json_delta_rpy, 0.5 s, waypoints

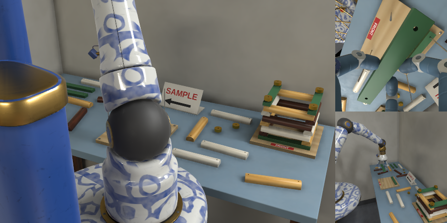R 405 363 980, 0 -1 -100, 98 20 0, 27, tips 0 -25 133, 16 11 132, -17 11 132. Base. Camera -377 -403 1463, 70 55 -46, 61 -79 0

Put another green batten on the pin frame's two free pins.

{"arm": {"position": {"x": 1.0, "y": 15.6, "z": -0.5}, "rotation": {"roll": 0.6, "pitch": -0.2, "yaw": 0.1}, "grip": 0.09, "thumb": {"thumb_x": 0.0, "thumb_y": 5.3, "thumb_z": -2.3}, "index": {"index_x": 0.0, "index_y": -5.0, "index_z": -1.0}, "middle": {"middle_x": -0.8, "middle_y": -4.9, "middle_z": -0.2}}}
